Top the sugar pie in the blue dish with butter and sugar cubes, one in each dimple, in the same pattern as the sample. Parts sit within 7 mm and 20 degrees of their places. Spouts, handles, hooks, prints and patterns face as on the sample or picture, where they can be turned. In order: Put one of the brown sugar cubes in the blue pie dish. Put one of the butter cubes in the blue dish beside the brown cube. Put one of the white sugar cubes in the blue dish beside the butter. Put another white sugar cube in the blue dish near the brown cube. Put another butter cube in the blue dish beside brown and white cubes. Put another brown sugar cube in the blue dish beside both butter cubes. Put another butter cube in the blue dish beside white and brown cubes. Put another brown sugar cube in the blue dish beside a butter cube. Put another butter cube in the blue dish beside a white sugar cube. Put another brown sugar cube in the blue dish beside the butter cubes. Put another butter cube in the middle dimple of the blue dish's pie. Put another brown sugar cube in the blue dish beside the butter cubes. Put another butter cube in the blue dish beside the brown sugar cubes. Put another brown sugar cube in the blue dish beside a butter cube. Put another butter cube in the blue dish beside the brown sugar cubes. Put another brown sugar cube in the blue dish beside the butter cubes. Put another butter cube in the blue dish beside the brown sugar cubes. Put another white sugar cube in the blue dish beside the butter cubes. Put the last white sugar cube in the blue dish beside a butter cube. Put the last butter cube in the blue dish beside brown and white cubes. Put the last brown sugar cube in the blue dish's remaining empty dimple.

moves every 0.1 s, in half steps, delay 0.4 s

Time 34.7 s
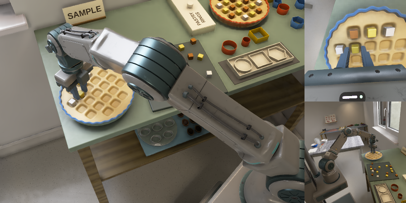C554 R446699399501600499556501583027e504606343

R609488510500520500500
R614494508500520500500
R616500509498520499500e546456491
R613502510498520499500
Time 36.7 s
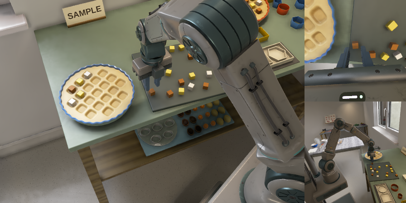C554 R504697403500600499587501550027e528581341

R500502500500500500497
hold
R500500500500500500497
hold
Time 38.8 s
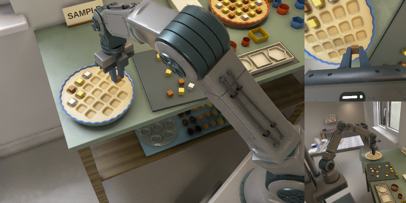C554 R474688405501600499572500569017e519588341

R467520502502484501500
R483518502500488500500
R495510502
R500504500
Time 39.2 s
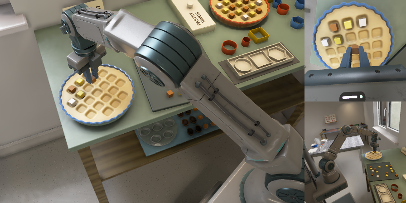C554 R455691406501600499562501579017e510600345

hold
hold
R500512500
R500526500
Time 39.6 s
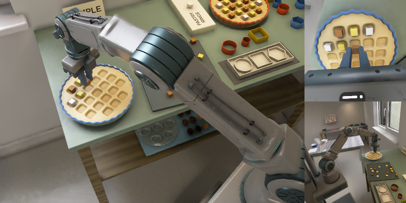C554 R451694407501600499556500583017e507604347

R500530500
R500524500
R502516501
R500510500499500502510
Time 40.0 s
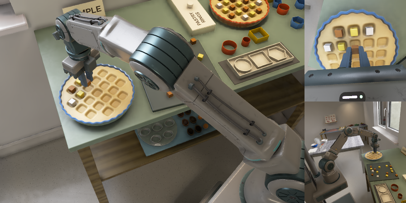C554 R451696406501600499556500583017e507604347

hold
hold
hold
hold
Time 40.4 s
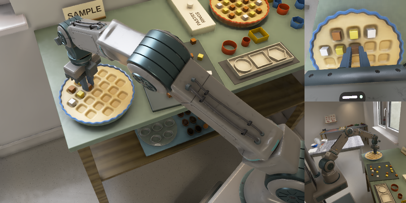C554 R451701407500600499556500583017e506606348

hold
R502486501e499496490
R504470502e503488490
R516460509500508500500
R534458521500518500500
R559466537500526500500
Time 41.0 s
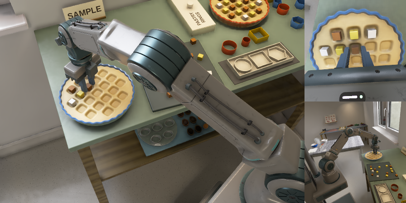C554 R451701407500600499556501583027e506606348

R580476549501530498500
R592486557501532498500
R595492559500532500500
R599496561500532500500
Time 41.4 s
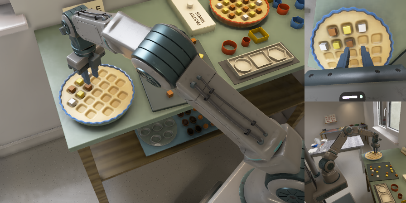C554 R456692410500600499563501578027e508602347

R600498562500530500500e527490526
R600502559500530500500
R596506557500532500500
R591508555500532500500
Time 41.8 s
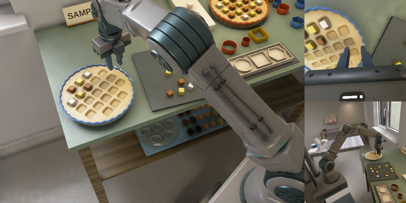C554 R476690422500600499579501561027e515597351

R582512550499530497500
R565516540499530497500
R547520530500530500500
R529522518502526501500
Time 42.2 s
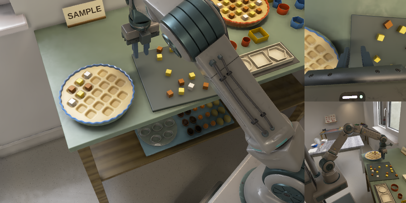C554 R497690434499600499591501540027e521595358

R515518510500518500500
R505510503500510500500
R502504501
hold
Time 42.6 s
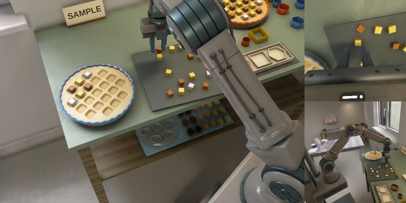C554 R510694442500600499598500519027e524597364

hold
R498516499500498500500
R498530499500496500500
R499532502
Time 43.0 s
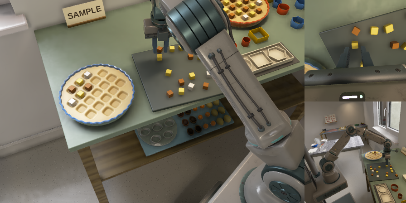C554 R511696443500600499599500513027e524598365

R499526502500498500497e488516505
R500518500500500500496e490512501
R498510499
R500502500500500500497
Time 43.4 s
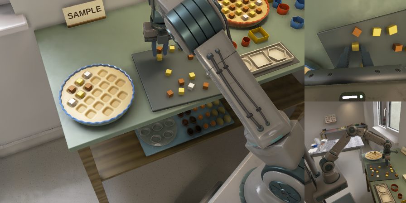C554 R510700443500600499599500514027e523600366

hold
R500500500500500500497
hold
hold
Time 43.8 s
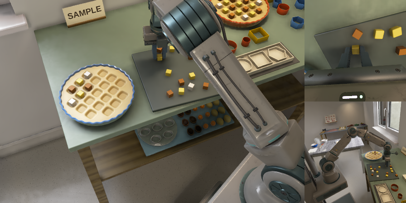C554 R510703443500600499599500515020e522602367

hold
R500484500
R498468499500498500500
R489450494500490500500
R474442486500480500500
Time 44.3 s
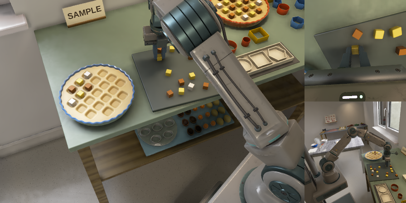C554 R510703443500600499599500515018e522602367

R444448469500472500500
R416462454500466500500
R401478448500464500500
R397490446500464500500
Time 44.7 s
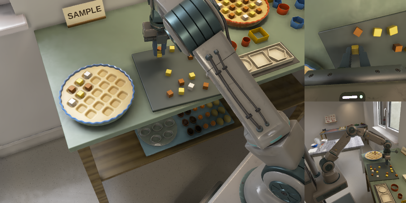C554 R509697443500600499598500518018e523599365

R397496446500464500500e467512468
R398502444500464500500
R400506445500464500500
R403508449500464500500
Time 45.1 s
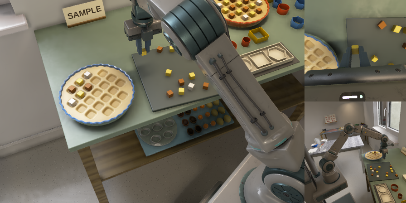C554 R494689434500600499592500540018e521595358

R415514455499464502500
R435518464499466502500
R461520479500472500500
R479520488500480500500
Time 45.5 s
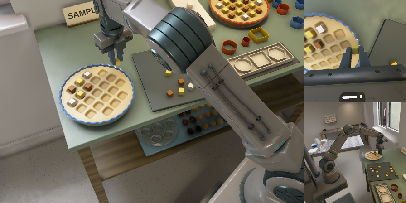C554 R472689422500600499578500563018e514599352

R492512498500490500500
R499504502
R500500500
hold
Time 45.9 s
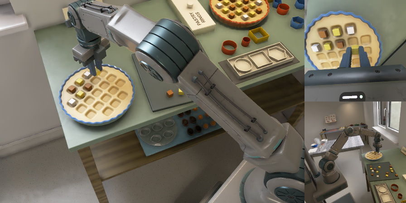C554 R458692415500600499560501580018e510603351

R500502500
R502512501
R502524501
R500528500
R500524500
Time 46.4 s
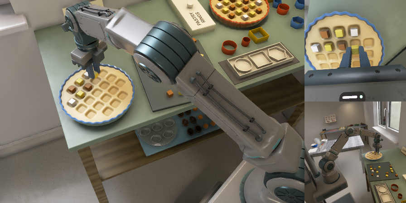C554 R456694414501600499556501583018e509605351

R500516500
R500510500500500500510
hold
hold
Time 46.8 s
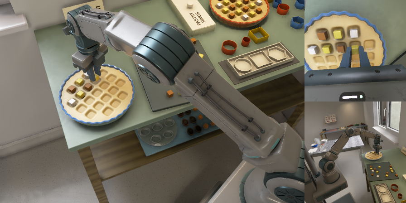C554 R456698414501600499556501583018e508606352

hold
hold
hold
R500486500
